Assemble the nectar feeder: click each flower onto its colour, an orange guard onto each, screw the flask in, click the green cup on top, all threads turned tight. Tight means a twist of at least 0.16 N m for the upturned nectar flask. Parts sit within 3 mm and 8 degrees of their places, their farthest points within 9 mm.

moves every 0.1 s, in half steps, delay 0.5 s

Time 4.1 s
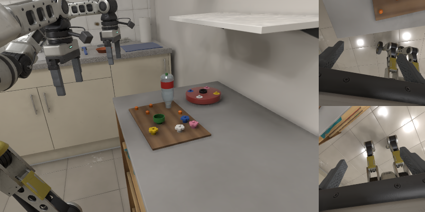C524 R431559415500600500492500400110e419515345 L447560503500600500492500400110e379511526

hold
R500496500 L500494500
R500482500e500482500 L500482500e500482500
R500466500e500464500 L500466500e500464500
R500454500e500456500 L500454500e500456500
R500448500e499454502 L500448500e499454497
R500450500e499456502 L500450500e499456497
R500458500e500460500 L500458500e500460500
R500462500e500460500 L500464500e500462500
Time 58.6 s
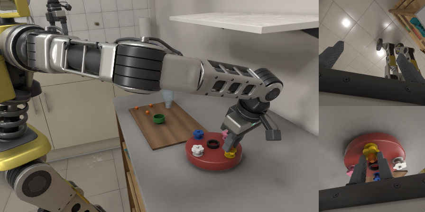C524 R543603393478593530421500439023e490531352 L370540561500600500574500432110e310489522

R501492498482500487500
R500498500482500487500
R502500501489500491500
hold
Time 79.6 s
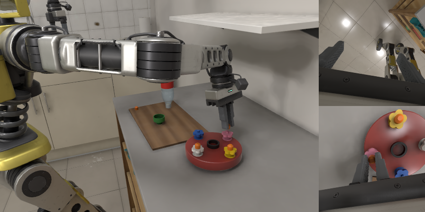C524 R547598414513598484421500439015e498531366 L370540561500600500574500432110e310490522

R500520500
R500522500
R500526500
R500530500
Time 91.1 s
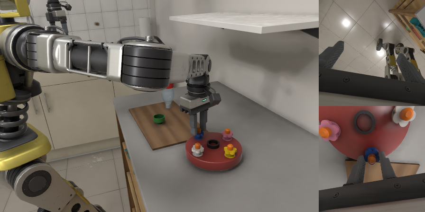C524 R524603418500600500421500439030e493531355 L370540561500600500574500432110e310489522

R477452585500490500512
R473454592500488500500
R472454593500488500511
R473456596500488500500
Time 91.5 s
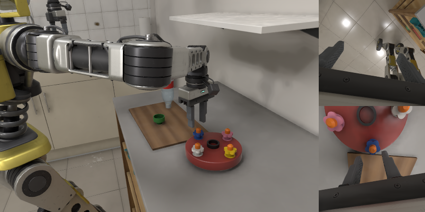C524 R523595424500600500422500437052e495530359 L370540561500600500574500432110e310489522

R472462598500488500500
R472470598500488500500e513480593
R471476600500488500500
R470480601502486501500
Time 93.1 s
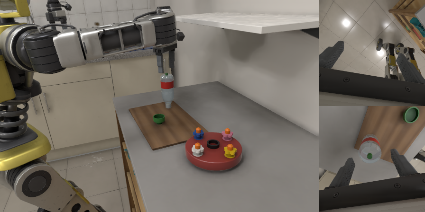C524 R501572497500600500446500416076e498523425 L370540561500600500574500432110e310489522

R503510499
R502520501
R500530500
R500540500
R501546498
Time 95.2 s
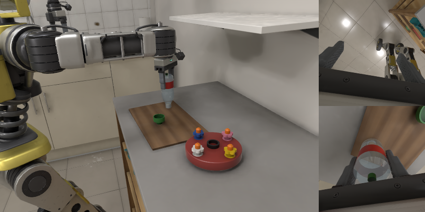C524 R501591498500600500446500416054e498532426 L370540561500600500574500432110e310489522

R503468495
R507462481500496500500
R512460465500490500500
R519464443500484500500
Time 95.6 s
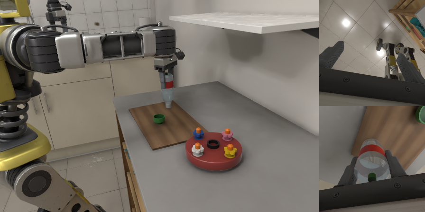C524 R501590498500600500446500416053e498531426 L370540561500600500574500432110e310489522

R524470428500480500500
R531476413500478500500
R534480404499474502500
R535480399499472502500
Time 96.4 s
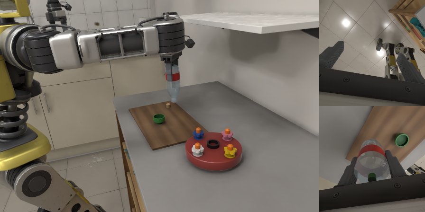C524 R509576475500600501465501406053e504526403 L370540561500600500574500432110e310489522

R536494397498474499500
R536498397498474499500
R536500397500472500500
R535504399500472500500
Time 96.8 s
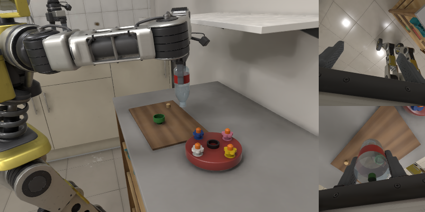C524 R517572453500600501485501401053e503525382 L370540561500600500574500432110e310490522

R535508402498474499500
R532516411498476499500
R527522423499478502500
R520526442499482502500
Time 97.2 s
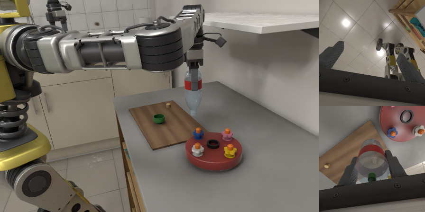C524 R525571430500600501506501400053e497526364 L370540561500600500574500432110e310490522

R516524460500488500500
R509518478498494499500
R504512490498498499500
R501506498
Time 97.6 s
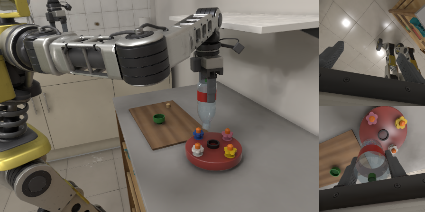C524 R532575411500600500524500403053e490528352 L370540561500600500574500432110e310490522

hold
hold
R499502502
R499504502
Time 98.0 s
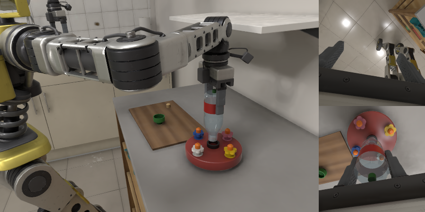C524 R534579405500600500529500404053e488528349 L370540561500600500574500432110e310489522

R499508502
R500510500
R500512500
R500510500
R500510500
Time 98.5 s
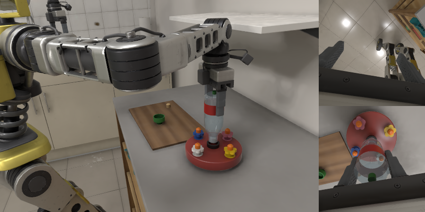C524 R534579405500600500529500404053e488528349 L370540561500600500574500432110e310489522

R500512500
hold
hold
R500508500
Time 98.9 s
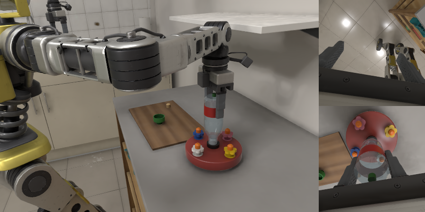C524 R534581405500600500529500404053e488528349 L370540561500600500574500432110e310489522

R500504500
R500498500
R500492500
R500488500
R500490500
R500494500
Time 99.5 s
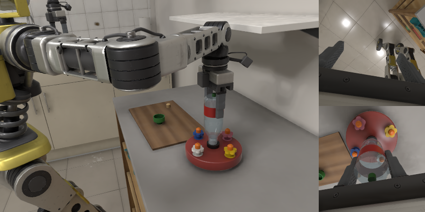C524 R534581405500600499530500404053e488529349 L370540561500600500574500432110e310490522

hold
hold
hold
R500502500
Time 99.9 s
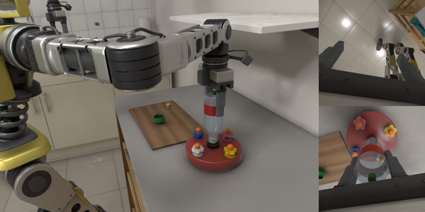C524 R534579405500600500530500404053e488528349 L370540561500600500574500432110e310489522

R500506500
R500510500
R500510500
R500510500
R500512500
R500510500
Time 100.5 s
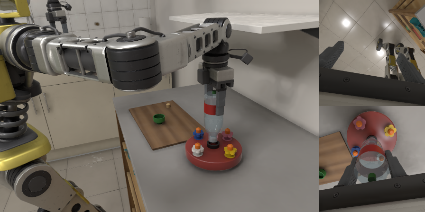C524 R534579405500600500529500404053e488528349 L370540561500600500574500432110e310489522

R500512500
hold
hold
R500510500
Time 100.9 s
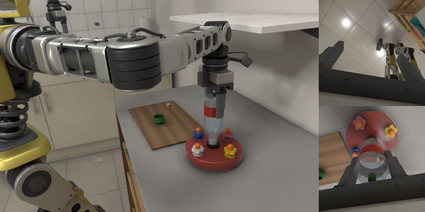C524 R534581405500600500529500404053e488528349 L370540561500600500574500432110e310489522

R500504500
R500500500
R500494500
R500488500
R500488500
hold
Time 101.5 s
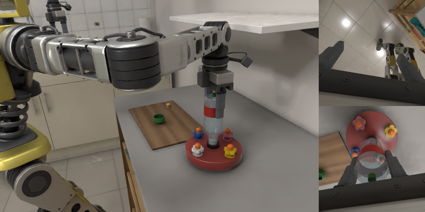C524 R534581405500600499530499404053e488529349 L370540561500600500574500432110e310490522

hold
hold
R500502500
R500504500
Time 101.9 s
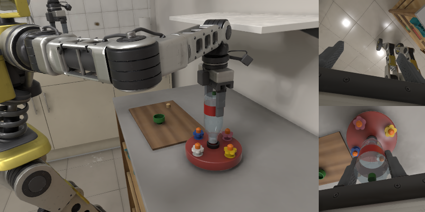C524 R534579405500600500530500404053e488528349 L370540561500600500574500432110e310489522

R500508500
R500510500
R500512500
R500512500
R500510500
R500512500
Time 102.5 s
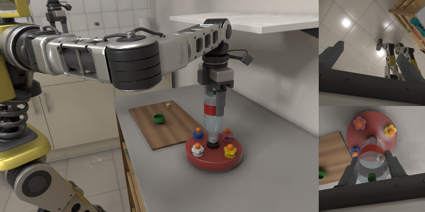C524 R534580405500600500529500404053e488528349 L370540561500600500574500432110e310489522

hold
hold
R501508498
R501504498
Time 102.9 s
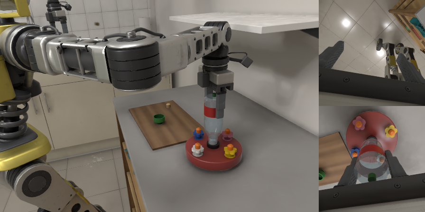C524 R534581405500600500529500404053e488528349 L370540561500600500574500432110e310489522

R501498498
R502494501
hold
R502500501
R503508499
R502512501
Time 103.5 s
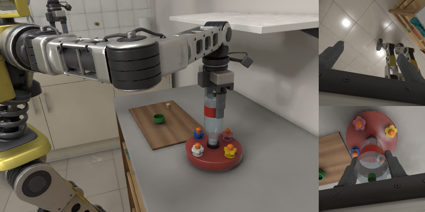C524 R534581405500600500530500404053e488529349 L370540561500600500574500432110e310490522

R500510500
R500512500
hold
hold
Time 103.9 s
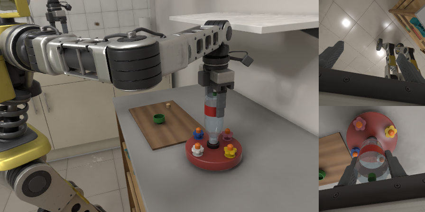C524 R534581405500600500530500404053e488529350 L370540561500600500574500432110e310489522

R500508500
R500504500
R500498500
R498492499
R497494498
R496500500
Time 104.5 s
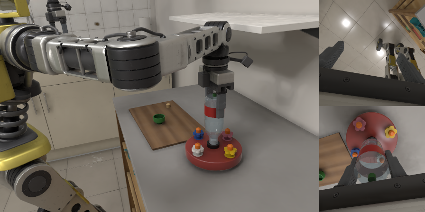C524 R534581405500600499529499404053e489528350 L370540561500600500574500432110e310489522

R497508501
R498512499
R498510499
R500512500
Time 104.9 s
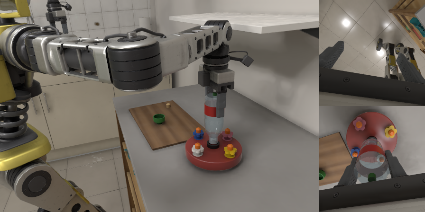C524 R534580405500600500529500404053e488528349 L370540561500600500574500432110e310490522

hold
R501512498
hold
hold
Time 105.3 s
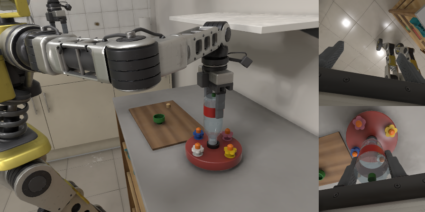C524 R533581405500600500529500404053e488528349 L370540561500600500574500432110e310489522

R501508498
R500504500
R500498500
R500494500
R502494501
R503500502
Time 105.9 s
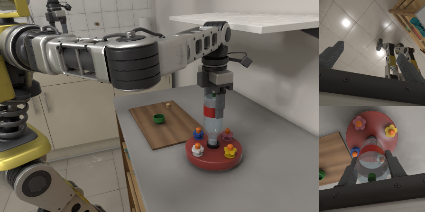C524 R533581405500600500529500404053e488528349 L370540561500600500574500432110e310490522

R502506504
R502512501
R500510500
R500512500
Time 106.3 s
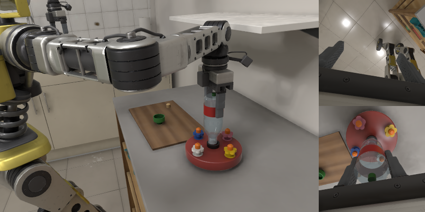C524 R534580405500600500529500404053e488528349 L370540561500600500574500432110e310490522

hold
hold
R501508498
R501504498
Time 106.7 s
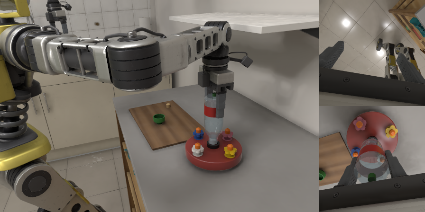C524 R534581405500600500529500404053e489528350 L370540561500600500574500432110e310489522

R501498498
R499492497
R499494497
R499500497
R499508497
R499512497
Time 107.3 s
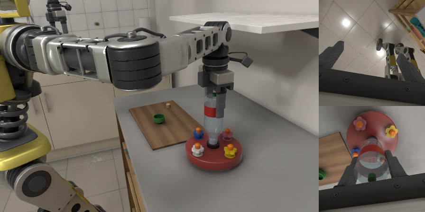C524 R534581405500600500530500404053e489529350 L370540561500600500574500432110e310490522

R498510499
R500512500
hold
hold
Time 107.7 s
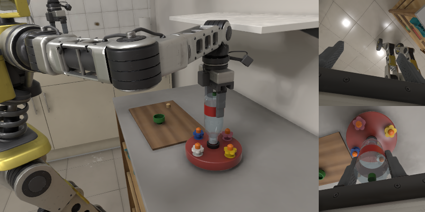C524 R534581405500600500529500404053e488528349 L370540561500600500574500432110e310489522

hold
R501508498
R501504498
R500498500
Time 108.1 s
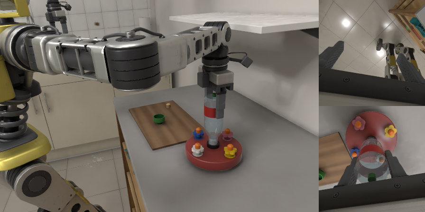C524 R534581405500600499529499404053e488528349 L370540561500600500574500432110e310489522

R499494502
hold
R498500503
R498506503
R499512502
R500510500
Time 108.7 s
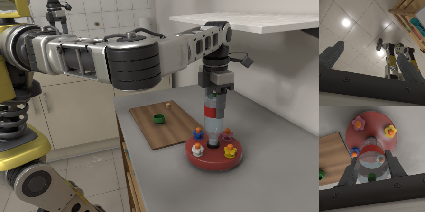C524 R534581405500600500529500404053e488529349 L370540561500600500574500432110e310490522

R500512500
hold
hold
R500508500
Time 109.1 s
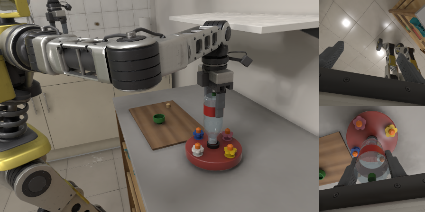C524 R533581405500600500529500404053e488528349 L370540561500600500574500432110e310489522

R501504498
R501498498
R501492498
R504494498
R504500498
R503508499
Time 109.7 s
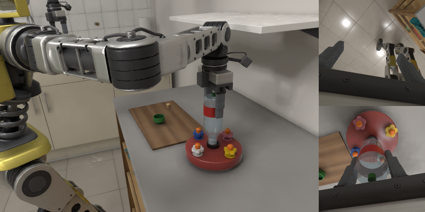C524 R533581405500600500529500404053e488529349 L370540561500600500574500432110e310490522

R501512498
R500510500
R500506500
R500504500
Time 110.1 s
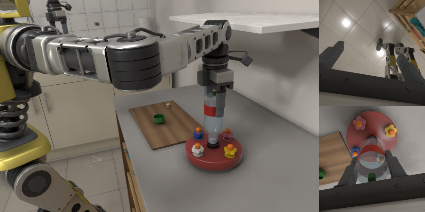C524 R534580405500600500530500404053e488528349 L370540561500600500574500432110e310489522

hold
hold
R501504498503524499500
R501504498503552499500
